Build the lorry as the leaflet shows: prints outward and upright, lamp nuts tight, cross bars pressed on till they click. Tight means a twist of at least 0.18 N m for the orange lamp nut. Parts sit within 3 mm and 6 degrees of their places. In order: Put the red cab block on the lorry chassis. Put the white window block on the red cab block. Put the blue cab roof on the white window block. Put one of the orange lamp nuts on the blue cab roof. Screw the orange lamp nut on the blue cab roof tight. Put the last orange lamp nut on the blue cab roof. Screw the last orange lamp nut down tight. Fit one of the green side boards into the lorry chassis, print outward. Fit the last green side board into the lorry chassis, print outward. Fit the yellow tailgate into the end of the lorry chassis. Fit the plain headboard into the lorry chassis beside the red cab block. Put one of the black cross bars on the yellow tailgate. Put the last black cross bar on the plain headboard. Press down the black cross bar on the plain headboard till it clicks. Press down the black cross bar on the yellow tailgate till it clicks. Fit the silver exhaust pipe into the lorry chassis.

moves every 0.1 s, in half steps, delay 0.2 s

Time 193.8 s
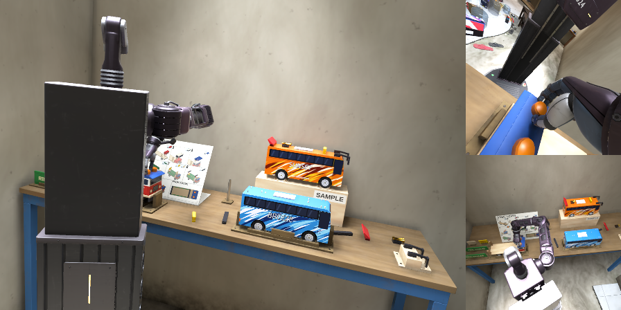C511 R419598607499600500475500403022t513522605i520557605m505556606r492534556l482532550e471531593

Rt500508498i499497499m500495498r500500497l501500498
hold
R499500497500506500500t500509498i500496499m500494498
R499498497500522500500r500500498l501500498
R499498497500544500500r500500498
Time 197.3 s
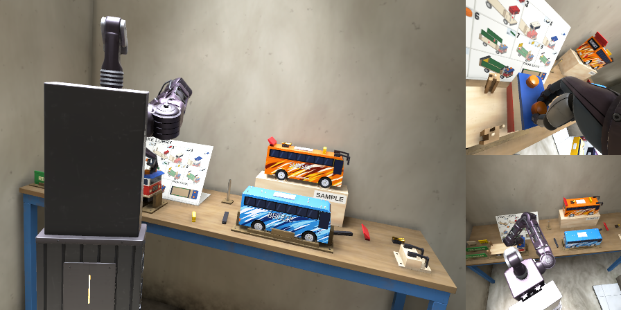C511 R418598607499600500592501539022t513522604i520556605m506555605r491536547l482535543e446509592

R499498497498498499500i500503500e489488495
R499500497500470500500i500501500
R498500496500440500500t499499500m500502500r500500501l500500501
R498500496500414500500i500501500m500502500r500500503l500500503
R498498496500398500500r500499503l500499503e550492500
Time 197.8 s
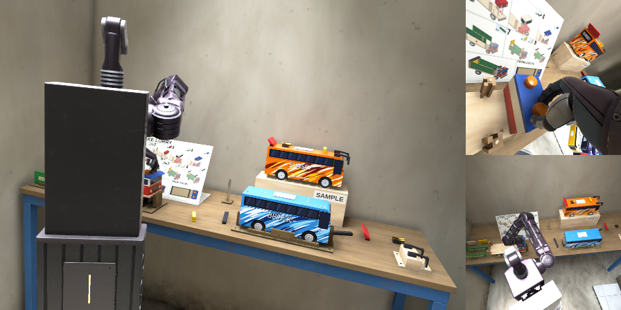C511 R418598607499600499586501552028t515519604i520559605m506559605r491536547l482535543e444506591

R501498496500394500500t499499500r500498505l501498505e575500502
R499500497499394502500r500499503l501498503e597514502
R498500496499392502500r500500503e622536497
R498500496499392502500r500500502l500500501e647558487
R499500497502392501500l500500501e652566473
